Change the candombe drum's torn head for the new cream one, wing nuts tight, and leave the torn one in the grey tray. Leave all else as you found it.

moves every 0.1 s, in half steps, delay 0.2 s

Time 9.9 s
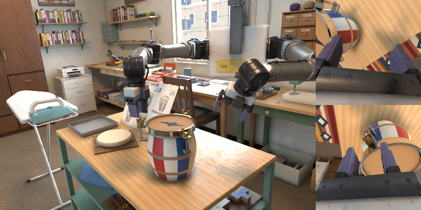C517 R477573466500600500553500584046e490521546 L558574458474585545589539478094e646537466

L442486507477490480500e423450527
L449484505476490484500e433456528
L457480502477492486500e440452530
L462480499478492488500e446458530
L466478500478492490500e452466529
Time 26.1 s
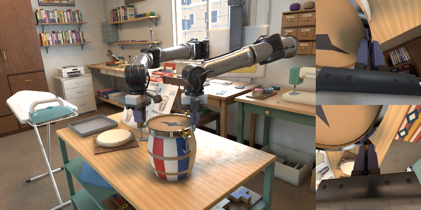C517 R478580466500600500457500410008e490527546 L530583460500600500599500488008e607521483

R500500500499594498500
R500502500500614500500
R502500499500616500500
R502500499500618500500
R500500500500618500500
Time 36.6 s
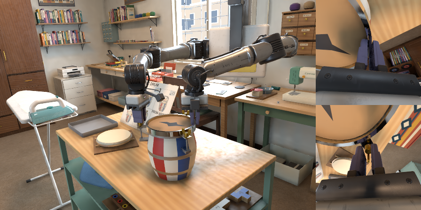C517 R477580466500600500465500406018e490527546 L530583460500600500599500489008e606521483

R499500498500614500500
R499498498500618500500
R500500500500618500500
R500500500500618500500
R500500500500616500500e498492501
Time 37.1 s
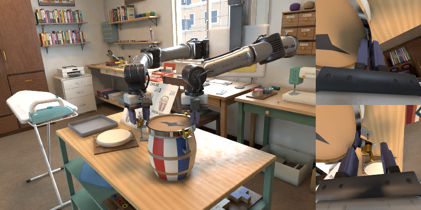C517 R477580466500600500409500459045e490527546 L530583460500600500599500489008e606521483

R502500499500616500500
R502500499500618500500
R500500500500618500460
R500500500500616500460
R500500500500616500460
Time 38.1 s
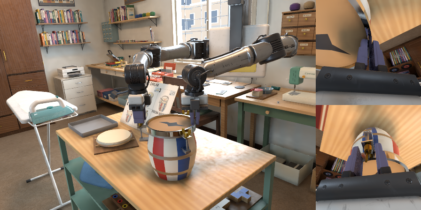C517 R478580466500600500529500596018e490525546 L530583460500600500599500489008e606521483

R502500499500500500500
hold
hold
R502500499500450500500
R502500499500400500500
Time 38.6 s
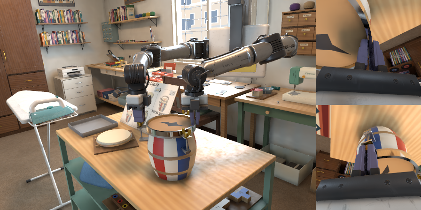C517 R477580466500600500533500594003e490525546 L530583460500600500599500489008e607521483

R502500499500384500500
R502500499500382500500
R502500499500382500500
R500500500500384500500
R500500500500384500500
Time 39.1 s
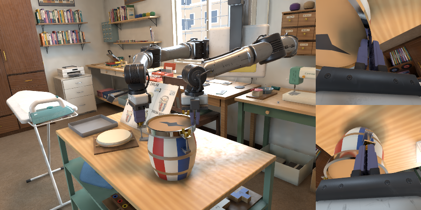C517 R477580466500600500453500588003e490526546 L530583460500600500599500488008e607521483

R500500500500384500500
R500500500500384500500
R500500500500382500500
R500500500500382500500
R500500500500384500540
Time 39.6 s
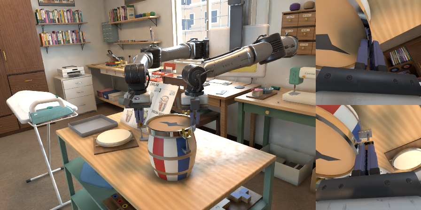C517 R478580466500600500400500498003e490527546 L530583460500600500599500488008e606521483

R498500501500384500540
R498500501500390500540
R498500501500432500540
R500500500500482500540
R500500500500544500532e501492498 Le500502500
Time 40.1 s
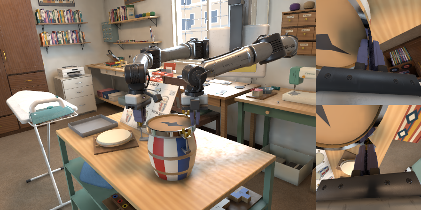C517 R478580466500600500462500407008e490528546 L530583460500600500599500488008e606521483

R500500500500594500500
R500498500500614500500
R502500499500616500500
R500500500500618500500
R500500500500618500500
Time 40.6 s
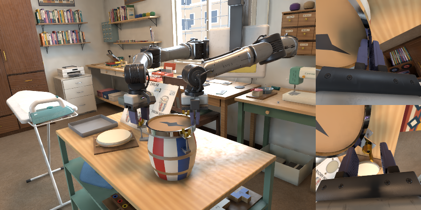C517 R478580466500600500420500440045e490526546 L530583460500600500599500488008e607521483

R500500500500616500500
R500500500500616500500
R500500500500618500500
R500500500500618500460
R500500500500616500460
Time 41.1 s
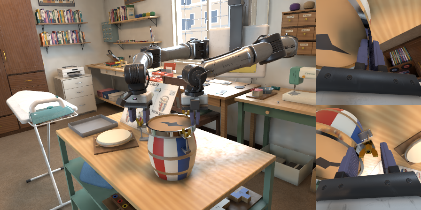C517 R478580466500600500417500556045e490526546 L530583460500600500599500488008e607521483

R500500500500616500460e503490497 Le502500499
R501500498500618500500
R501498498500610500500
R500500500500566500462
hold
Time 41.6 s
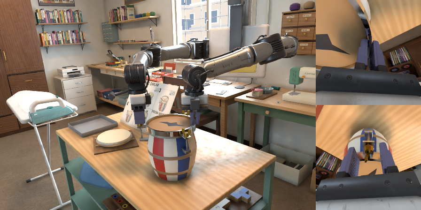C517 R477580466500600500503500600038e490525546 L530583460500600500599500488008e607521483

R500502500500498500500
R502500499500488500500
R502500499500458500500
R500500500500426500500
R500500500500410500500
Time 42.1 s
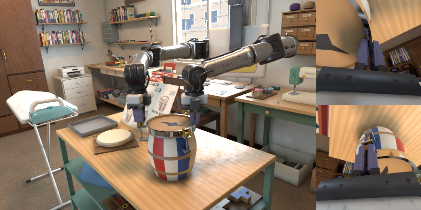C517 R478580466500600500528500596003e490524546 L530583460500600500599500489008e607521483

R500500500500406500500
R500500500500406500500
R500498500500408500500
R500496500500408500500
R500494500500416500500
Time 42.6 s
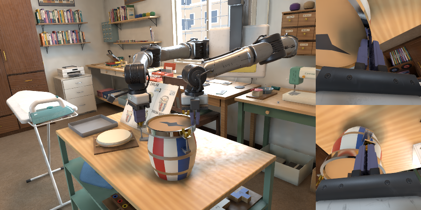C517 R478580466500600500449500586003e490525546 L530583460500600500599500489008e607521483

R500496500500448500500
R500498500500482500500
hold
hold
R500488500
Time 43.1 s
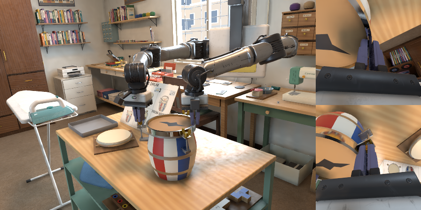C517 R478579466500600500410500544003e490525546 L530583460500600500599500489008e607521483

R499478502
R495470510
R489470520
R474484545
R458506571
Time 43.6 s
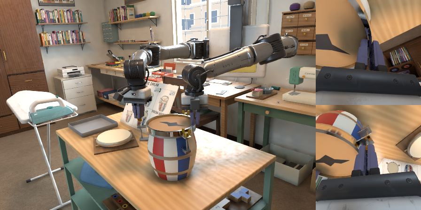C517 R477574467500600500410500544003e488522549 L530583460500600500599500489008e607521483

R454542583
R458574577
R469598557
R480612537e488542522
R488620524e498550507
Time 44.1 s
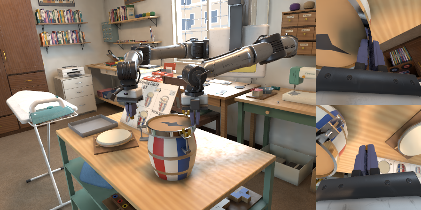C517 R467581484500600500410500544003e476525565 L530583460500600500599500488008e607521483

R489620518
R490616515
R493604512
R497584509
R497562505
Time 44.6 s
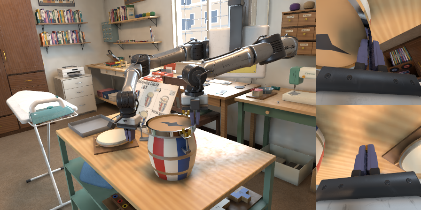C517 R463613492500600500410500544003e476540567 L530583460500600500599500488008e607521483

R498542501
R499528498500500500525 L500500500500500500520
R500514500
hold
hold
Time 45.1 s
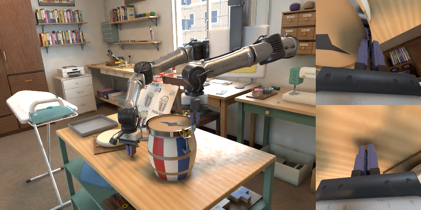C517 R462630493500600500410500544003e479549565 L530583460500600500599500488008e607521483

hold
hold
hold
hold
hold
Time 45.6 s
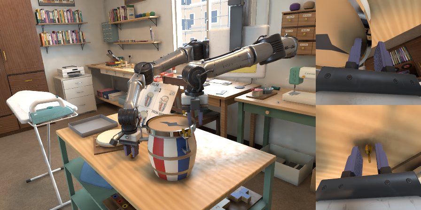C517 R462630493500600500410500544028e479549565 L530583460500600500599500488028e607521483

hold
R500478500 L500488500
R502452499500496500500 L500474500
R507424496500480500500 L503466497500502500500
R515404494500464500503 L510466493500506500503
R522390491500452500500 L525474484500512500500
R530382489502444499505e489432512 L537484478500518500504
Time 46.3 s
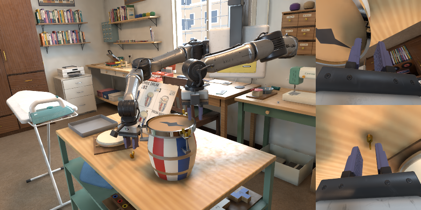C517 R464617492500600500406500534028e477544567 L530578460500600500599500487028e607519483

R534380488502440499500 L552492470500526500500
R541384484500436500500 L561496461500532500506
R558396479499432498500 L569498459500534500500
R577410473501428498504 L573496458500536500500e564490471
R596438465502428499500 L573496458499536498500e562490475
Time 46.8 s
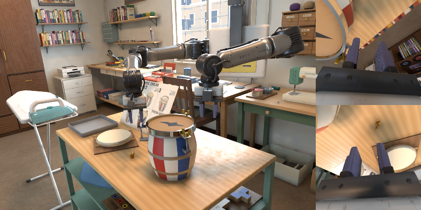C517 R473585489499600499402499479033e473527570 L543574451500600500594500465034e619515476

R609462459500430500500 L573498458499536498504e562496477
R617484459500434500500 L573500458500536500500e563498479
R619496458502438499503 L573500458500536500500
R619500458502440499500 L571498458502536499500
R617500457500442500500 L570498456502536499504
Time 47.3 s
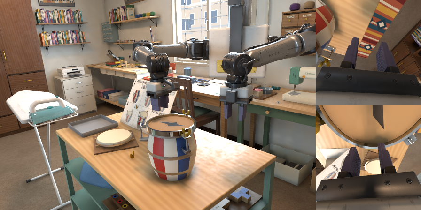C517 R501573479500600500436500423040e480520560 L563574440500600500576500435038e637514469

R617500457500442500500 L571500458500536500500
R619500458499440498503 L570502461500534500500e552500493
R619502458499440498500 L564500462500532500500e544498495
R613500460500442500500 L556498465500528500503e539500497
R602500464500448500500 L548500471499524498500
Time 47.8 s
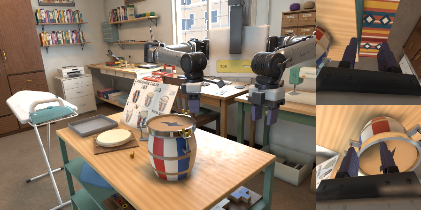C517 R537573466500600500494500400043e499521538 L584573427500600500547501412042e656515465

R587500470500458500500 L539502478499520498500
R561500480500470500500 L526502484500514500500
R540500486498480501503 L516500489500508500500
R519500492498490501500 L507500496
hold
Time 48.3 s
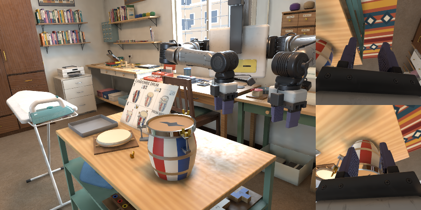C517 R558573459500600501529501404043e514522528 L594573422500600500532500405045e662516465

hold
R498500501499500498500
hold
hold
hold
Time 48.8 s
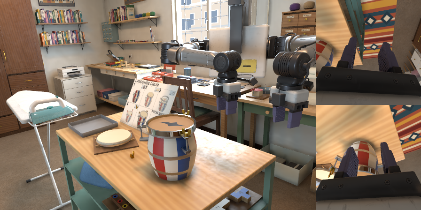C517 R559573459500600500531500405046e515522528 L594573421500600500531500405045e662516465

B501501498
B503505490
B505511480
L499498498 B508518469
B510524459
B512530450
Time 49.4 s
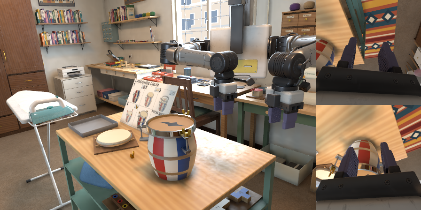C517 R555573458500600500527500404046e515522529 L589573420500600500527500404045e660516462

B513536443
B513541436
B512545430
B510549426
R500500500 B508552424
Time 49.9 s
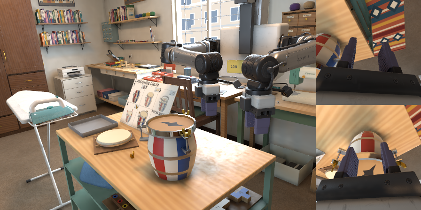C517 R539573459500600499503499400046e517522537 L563573413501600500503500400045e640516436

B505554422
B502553422
B499552424
B496549427
B493545432
